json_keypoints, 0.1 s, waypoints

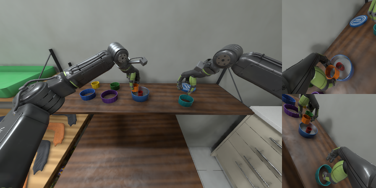R 538 -234 1170, 1 1 -100, 90 44 1, 38, tips 15 20 124, 24 73 125, 6 73 125, -10 41 66, -21 39 60. L 597 38 1164, -2 0 -100, -94 35 2, 39, tips 16 -19 124, 24 -73 125, 6 -72 125, -10 -43 56, -22 -42 51. Base. Head 0 35. Camera 112 -2 1444, 82 0 -58, 0 -100 0
{"right": {"points": [537.5, -235.8, 1290.1, 512.5, -247.0, 1169.7, 564.5, -221.8, 1170.5], "thumb": [14.9, 20.1, 124.3], "index": [23.9, 73.0, 124.9], "middle": [6.2, 73.0, 124.9], "ring": [-9.7, 40.5, 65.7], "little": [-21.3, 39.4, 59.6]}, "left": {"points": [600.1, 38.7, 1284.4, 570.0, 48.4, 1165.0, 625.0, 27.9, 1163.9], "thumb": [15.5, -18.6, 124.2], "index": [23.9, -72.9, 125.5], "middle": [6.5, -71.6, 125.4], "ring": [-9.9, -43.3, 56.1], "little": [-21.9, -42.1, 51.1]}, "base": [0.0, 0.0, 0.000], "head": [0.001, 0.611]}

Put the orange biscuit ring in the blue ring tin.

{"right": {"points": [538.8, -242.1, 1287.7, 512.8, -253.8, 1167.7, 564.5, -229.3, 1167.8], "thumb": [14.7, 20.2, 124.3], "index": [23.9, 74.0, 125.8], "middle": [6.2, 72.2, 124.7], "ring": [-9.8, 39.7, 65.2], "little": [-20.8, 39.4, 59.1]}, "left": {"points": [611.7, 18.8, 1275.2, 589.6, 25.6, 1155.4, 630.4, 9.2, 1155.0], "thumb": [16.4, -27.4, 123.1], "index": [23.4, -68.5, 124.7], "middle": [6.3, -67.8, 123.8], "ring": [-10.1, -42.7, 55.6], "little": [-21.6, -42.1, 51.2]}, "base": [-0.4, -0.3, 0.001], "head": [0.001, 0.613]}
